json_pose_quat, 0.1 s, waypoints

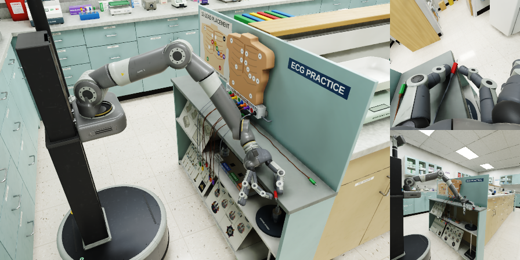R 573 -581 782, -2 -89 -45, -87 24 -43, 18, tips 0 -22 176, 30 125 157, 0 19 178, -30 125 157. Base. Camera 4 -1159 1580, 33 76 -56, 91 -42 -2
{"arm": {"position": [0.573, -0.581, 0.782], "rotation": [0.274, 0.426, -0.737, 0.447], "gripper": 0.018, "thumb": [0.000, -0.022, 0.176], "index": [0.030, 0.125, 0.157], "middle": [0.000, 0.019, 0.178], "ring": [-0.030, 0.125, 0.157]}, "base": [0.000, 0.000, 0.000]}

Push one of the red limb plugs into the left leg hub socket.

{"arm": {"rotation": [0.277, 0.428, -0.737, 0.444], "gripper": 0.017, "thumb": [0.000, -0.021, 0.176], "index": [0.030, 0.125, 0.156], "ring": [-0.030, 0.124, 0.158]}, "base": [0.000, 0.000, 0.001]}
